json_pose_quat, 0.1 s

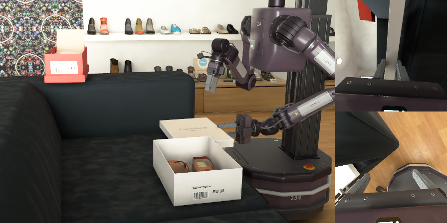R 323 -57 146, 25 16 -96, -44 -86 -26, 110. L 362 286 50, 100 10 -1, -1 0 -100, 27. Camera 789 1798 537, -14 -96 -25, -99 14 1
{"right": {"position": [0.323, -0.057, 0.146], "rotation": [0.109, -0.958, 0.243, -0.102], "gripper": 0.110}, "left": {"position": [0.362, 0.286, 0.050], "rotation": [0.522, -0.527, 0.475, -0.474], "gripper": 0.027}}

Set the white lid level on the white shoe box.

{"left": {"position": [0.362, 0.292, 0.094], "rotation": [0.523, -0.525, 0.473, -0.475], "gripper": 0.016}}
